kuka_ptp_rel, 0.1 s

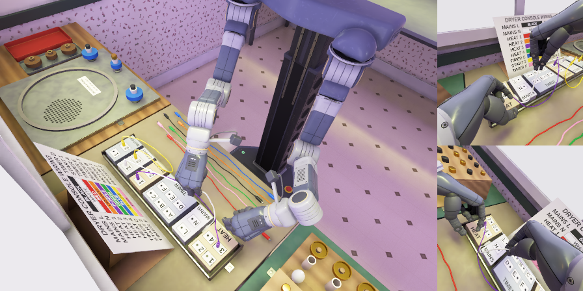R joints -27 57 -8 59 7 -79 10, 595 131 172, -6 9 -99, 89 45 -1, 0, tips 7 43 125, 17 49 125, 6 46 63, -10 43 56, -22 42 51. L joints 19 35 9 77 42 -94 -16, 559 236 123, -11 -56 -82, -98 19 0, 12, tips 15 -29 124, 16 -67 126, 6 -44 74, -10 -40 66, -21 -39 60. Torso joints 575. Base. Camera 882 438 920, -47 -41 -78, -71 70 7

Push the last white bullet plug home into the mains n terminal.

R: PTP_REL {A1 -0.34, A2 0.94, A3 0.46, A4 -0.78, A5 0.26, A6 -0.10, A7 1.06}
L: GRIP(11.9)
